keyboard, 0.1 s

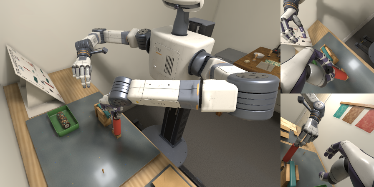R -224 418 585, 10 82 -56, 14 -57 -81, 46, tips 15 16 125, 24 77 126, 7 77 126, -10 40 66, -22 39 59. L -84 479 466, 0 100 0, 53 0 -85, 13, tips 19 -31 124, 24 -60 125, 6 -57 124, -10 -42 56, -22 -42 51. Base. Camera 647, 2 62 79, 100 -4 0

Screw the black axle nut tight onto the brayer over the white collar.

L> x13 thumb 1 18 7 index 3 -11 5 middle -1 -6 3
